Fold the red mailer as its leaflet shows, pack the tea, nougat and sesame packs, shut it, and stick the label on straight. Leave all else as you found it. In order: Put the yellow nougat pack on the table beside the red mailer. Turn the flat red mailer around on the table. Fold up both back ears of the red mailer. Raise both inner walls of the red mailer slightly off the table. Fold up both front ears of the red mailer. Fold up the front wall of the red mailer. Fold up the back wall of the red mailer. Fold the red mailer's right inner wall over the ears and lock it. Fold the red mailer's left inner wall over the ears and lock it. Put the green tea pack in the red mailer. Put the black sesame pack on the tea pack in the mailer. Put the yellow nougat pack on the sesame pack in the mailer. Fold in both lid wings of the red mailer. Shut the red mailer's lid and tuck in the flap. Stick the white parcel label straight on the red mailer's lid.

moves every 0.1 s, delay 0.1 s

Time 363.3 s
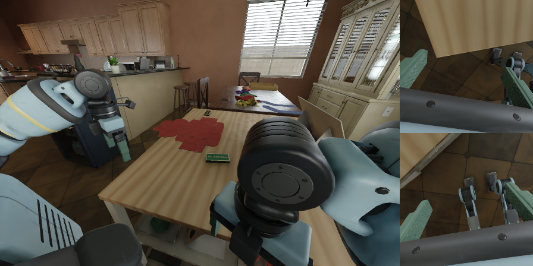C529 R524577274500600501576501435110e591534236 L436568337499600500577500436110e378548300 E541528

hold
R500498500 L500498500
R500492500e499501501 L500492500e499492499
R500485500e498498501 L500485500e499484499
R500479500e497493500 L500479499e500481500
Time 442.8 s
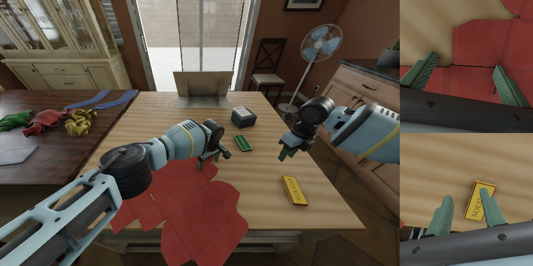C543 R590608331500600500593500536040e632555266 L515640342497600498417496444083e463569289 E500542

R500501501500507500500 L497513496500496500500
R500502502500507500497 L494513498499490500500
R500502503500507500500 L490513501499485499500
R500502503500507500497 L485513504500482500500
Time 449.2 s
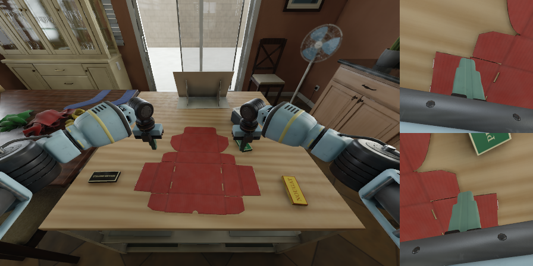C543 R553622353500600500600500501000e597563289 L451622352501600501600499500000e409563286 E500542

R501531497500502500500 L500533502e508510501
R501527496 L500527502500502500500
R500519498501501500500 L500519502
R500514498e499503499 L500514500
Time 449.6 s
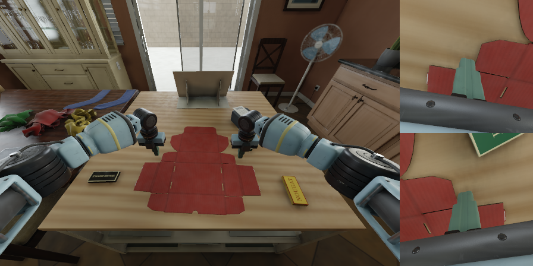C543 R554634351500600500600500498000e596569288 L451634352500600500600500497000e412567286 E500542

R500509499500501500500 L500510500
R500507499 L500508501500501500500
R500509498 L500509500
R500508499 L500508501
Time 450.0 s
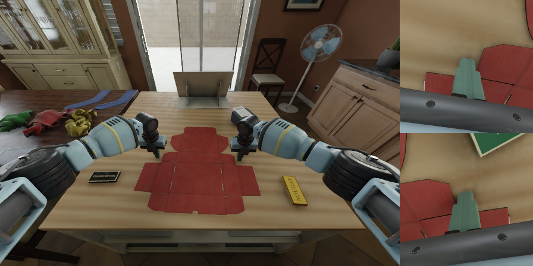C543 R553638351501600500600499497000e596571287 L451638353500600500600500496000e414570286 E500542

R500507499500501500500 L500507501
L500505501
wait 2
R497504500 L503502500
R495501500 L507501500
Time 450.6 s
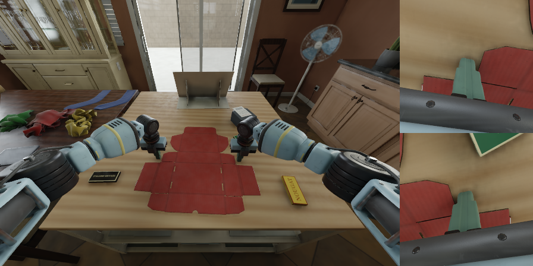C543 R553639351500600501600500496000e596572287 L451641353500600500600500496000e415571287 E500542

R492501500 L509501500
R490501500 L509501500
R490501500 L508501500
R491500500 L508501500
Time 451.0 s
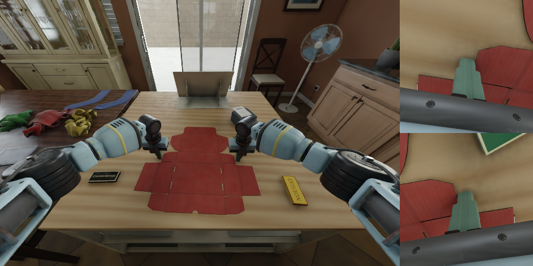C543 R551639351501600500600499496000e594572288 L454640353499600500600501497000e417571287 E500542

R492496500 L507497500
R492492500 L508493500500501499500
R491487501 L509488500
R490485500 L510485499
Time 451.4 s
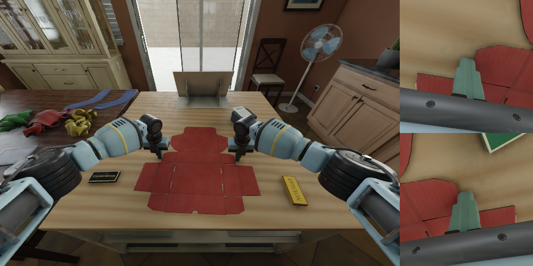C543 R551638351502600500600498496000e593571288 L454639353498600500600502497000e417571287 E500542

R488484500 L511484499
R487484500 L513484499
R485484500 L515484499
R486487500 L514487499
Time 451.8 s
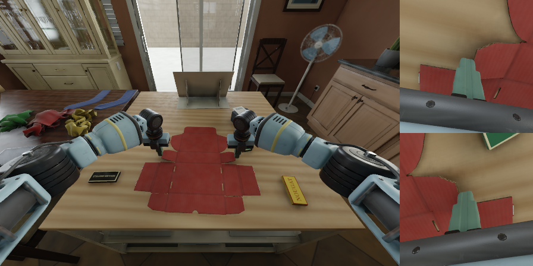C543 R548630351502600500600498496000e593567289 L456632353498600500600502497000e417567288 E500542

R497497500 L503497499
R510508499 L491508500
R514517499 L487518500
R511520500e506506496 L489520501
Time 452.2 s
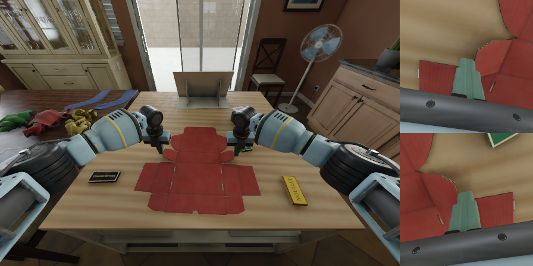C543 R548629351501600500600499496000e594568289 L456630353499600500600501496000e416567288 E500542

R506517500 L493517500e499504499
R503512500 L497512500
R498507500 L502506501
R494504500 L506505499
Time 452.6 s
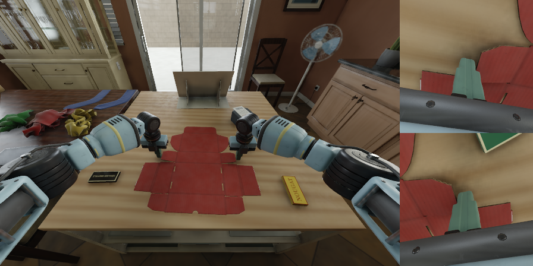C543 R552636351500600500600500496000e595570288 L453637353500600500600500496000e415569287 E500542

R492502501 L507502500
R492501500 L508501500
R488493500 L511493499
R485484500 L515484499
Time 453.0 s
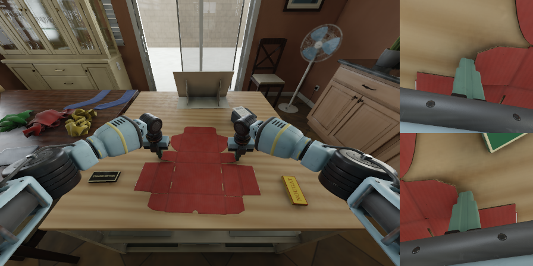C543 R550637351502600500600498496000e593570288 L455638353499600500600501497000e417570287 E500542

R481480500 L519480499
R478482500 L522482499
R476486501501499502500 L524486498
R474489501502500501500 L526489498502501499500
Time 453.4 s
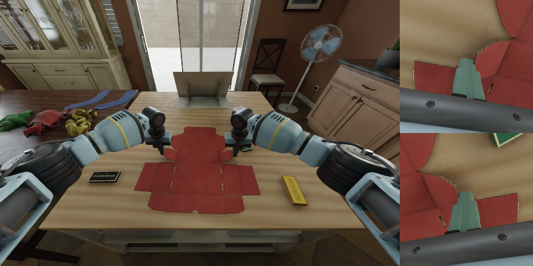C543 R544628352501600500600499496000e590567291 L460629353499600500600501497000e419567289 E500542

R476492501503500500500 L525492499503500499500
R475491501504500501500 L524492500504500498500
R475497501504500504500e493499502 L525497499504500496500
R474503501505500506500e495502501 L526503499504500494500e504503500
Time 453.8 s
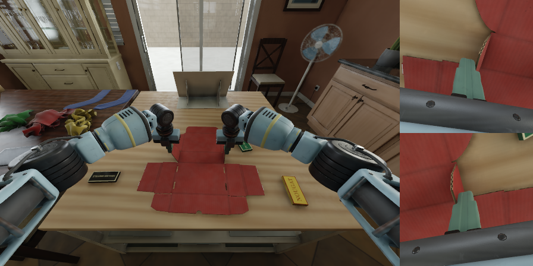C543 R533624351499600505600501497000e585566292 L471626352501600505600499496000e422567290 E500542

R476510501504500507500 L524510499502500492500
R478514501502500508500 L522514499501500492500
R481519501501500508500 L519519499500500492500
R485521501500500507500 L515520499500500493500
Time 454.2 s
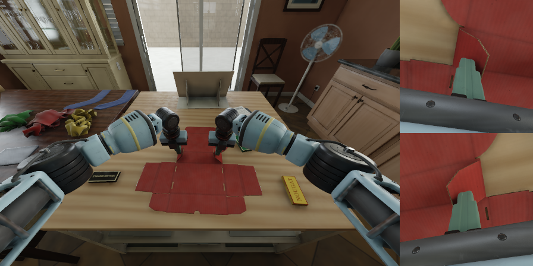C543 R524628352490599509599510497000e584569291 L481630352511599508599490496000e424569290 E500542

R490521500500500505500 L509521499
R494519500 L506520500500500498500
R497512500 L503513500
R498505500 L502504500
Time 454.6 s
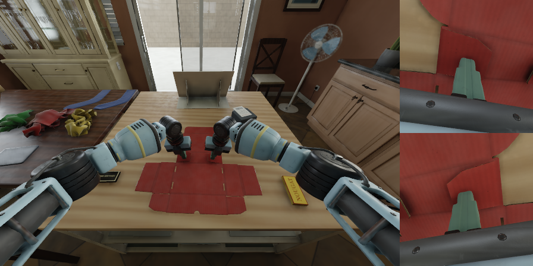C543 R519636352483598510598517497000e580574290 L485638352518598508598483496000e427575289 E500542

R496494500 L504493500500500501500
R495480500500500498500 L505480500500500502500
R502466500500500495500 L498466500500500504500
R513461499500500493500e506475506 L487461500500500507500e492475506
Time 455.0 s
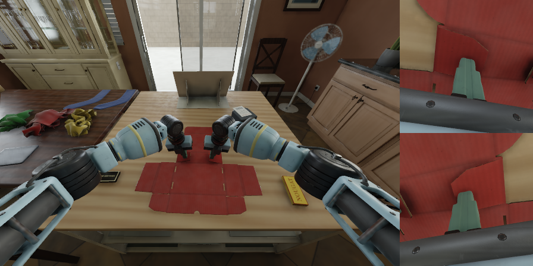C543 R518631352485598509599515497000e580570291 L486632351515599508599485496000e426571289 E500542

R526466497499501493500 L474466499499500508500
R535473494497500494500 L465473497498500506500
R542482488496500496500 L457482491497500504500
R545489482496500497500 L453489486497500503500
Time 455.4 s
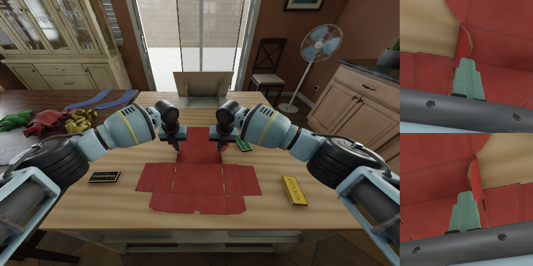C543 R528618350494600508600506497000e587564292 L477620351506600507600494496000e421564290 E500542

R547497477496500497500 L452496482497500503500
R546502474496500497500e542498482 L452502478497500503500e461497483
R544506473497500498500e541497480 L454507477497500503500
R544508473497500498500 L453508476497500502500
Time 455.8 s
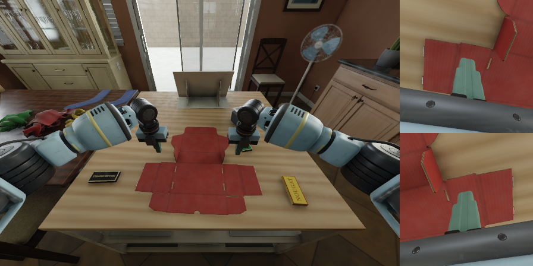C543 R548616341498600503600502496000e604563286 L456617343502600503600498496000e404563284 E500542

R543509472 L455509476
R542511473 L456511477
R537520476 L461521480
R530530481 L468530484
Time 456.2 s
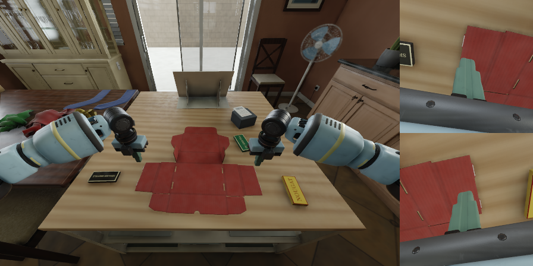C543 R567620330500600501600500496000e622563274 L436621333500600500600500496000e388563272 E500542

R518534489 L481534490499500501500e491508488
R508532495 L492532496e499508496
R502524499 L498524500
R501516500 L499516500
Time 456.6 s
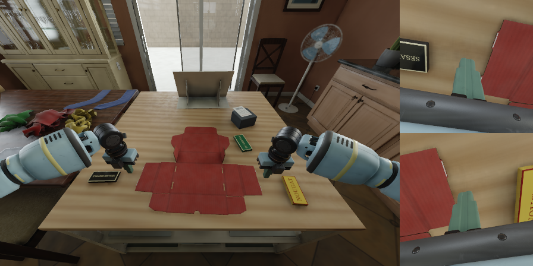C543 R576633324500600500600500496000e627568267 L427634328500600500600500496000e383567266 E500542

R500511500 L500511500
R500510500 L500510500
R500506500 L500506500
hold
